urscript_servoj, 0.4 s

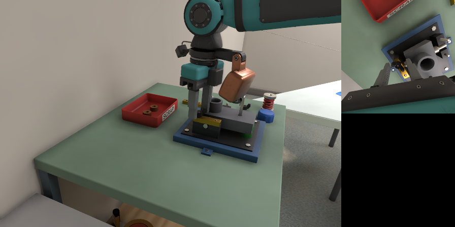R joints -10 11 89 0 80 -168, 762 125 934, 0 0 -100, -3 -100 0, 43. Camera 467 611 1190, 56 -71 -43, -77 -63 4
servoj([-0.1752, 0.1978, 1.5520, 0.0051, 1.3888, -2.9370])
rq_move(155)

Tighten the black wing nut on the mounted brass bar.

servoj([-0.1763, 0.1979, 1.5525, 0.0045, 1.3885, -2.9356])
rq_move(239)
